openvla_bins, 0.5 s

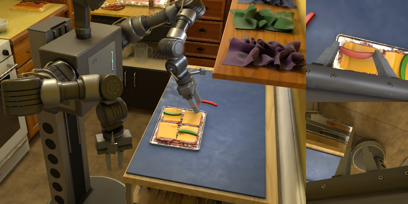R -125 207 1222, -1 86 51, -96 14 -26, 26. L 192 14 1619, 46 81 36, -22 49 -84, 76. Base. Camera 916, 1 -86 -51

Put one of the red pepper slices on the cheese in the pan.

128 128 128 128 128 128 60 116 155 129 128 130 128 201 128 128 128
